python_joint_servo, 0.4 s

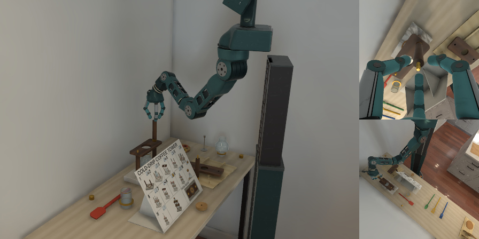R joints 47 36 84 22 -85 150, 476 -360 320, 0 0 -100, -98 21 0, 37, tips 0 -27 152, 23 14 152, -23 13 152. Torso joints 811. Base. Camera 82 1689 1094, 12 -93 -35, -99 -14 3
arm.servo_j([0.815, 0.633, 1.459, 0.380, -1.492, 2.625])
arm.gripper.move(0.037)
arm.move_thumb(0.000, -0.027, 0.152)
arm.move_index(0.023, 0.014, 0.152)
arm.move_middle(-0.023, 0.013, 0.152)
torso.move(0.811)
base.move(0.000, 0.000, 0.000)

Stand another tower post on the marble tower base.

arm.servo_j([0.866, 0.528, 1.820, 0.418, -1.664, 2.658])
arm.gripper.move(0.041)
arm.move_thumb(0.000, -0.029, 0.152)
arm.move_index(0.025, 0.014, 0.152)
arm.move_middle(-0.024, 0.015, 0.152)
